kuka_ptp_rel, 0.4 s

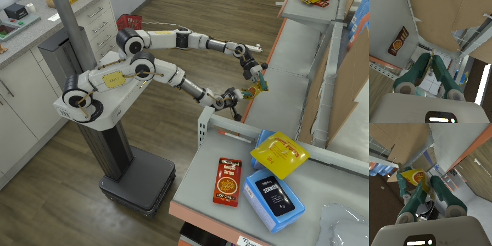R joints -36 65 -17 66 -51 -44 -17, 625 209 170, 49 82 -28, -47 -2 -88, 1. L joints 59 105 102 73 114 -38 44, 681 247 203, 73 -57 -37, 29 -23 93, 1. Torso joints 802. Camera 743 -625 961, -30 56 -77, 90 43 -4

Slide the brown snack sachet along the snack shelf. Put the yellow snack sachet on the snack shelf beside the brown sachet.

R: PTP_REL {A1 -0.10, A2 -0.62, A3 -0.72, A4 -0.20, A5 -3.74, A6 0.50, A7 3.43}
R: GRIP(0.0)
L: PTP_REL {A1 0.07, A2 0.06, A3 -0.01, A4 0.05, A5 0.02, A6 -0.02, A7 -0.05}
L: GRIP(27.6)
